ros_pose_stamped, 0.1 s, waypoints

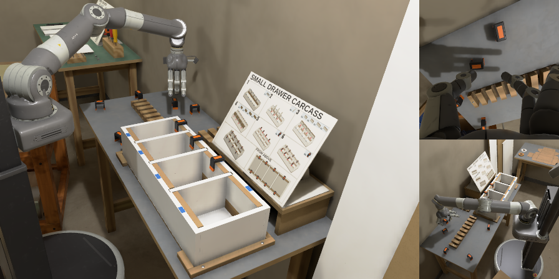R 772 68 124, -2 -2 -100, -66 -75 3, 53, tips 0 -40 176, 30 124 157, 0 37 178, -30 125 157. Base. Camera -378 -1221 835, 64 58 -50, 69 -72 5
pose: {position: {x: 0.7718, y: 0.0679, z: 0.1238}, orientation: {x: 0.936, y: -0.351, z: -0.007, w: 0.015}}
gripper: {position: 0.0534}
thumb: {thumb_x: 0.0000, thumb_y: -0.0395, thumb_z: 0.1756}
index: {index_x: 0.0303, index_y: 0.1244, index_z: 0.1573}
middle: {middle_x: 0.0000, middle_y: 0.0371, middle_z: 0.1777}
ring: {ring_x: -0.0303, ring_y: 0.1246, ring_z: 0.1571}
base: {forward: 0.0000, left: 0.0000, turn_left: 0.000}

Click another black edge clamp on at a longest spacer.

pose: {position: {x: 0.7905, y: 0.0988, z: 0.0990}, orientation: {x: 0.945, y: -0.327, z: -0.006, w: 0.011}}
gripper: {position: 0.0533}
thumb: {thumb_x: 0.0000, thumb_y: -0.0395, thumb_z: 0.1758}
index: {index_x: 0.0303, index_y: 0.1243, index_z: 0.1574}
middle: {middle_x: 0.0000, middle_y: 0.0374, middle_z: 0.1774}
ring: {ring_x: -0.0303, ring_y: 0.1241, ring_z: 0.1576}
base: {forward: -0.0007, left: 0.0000, turn_left: 0.001}
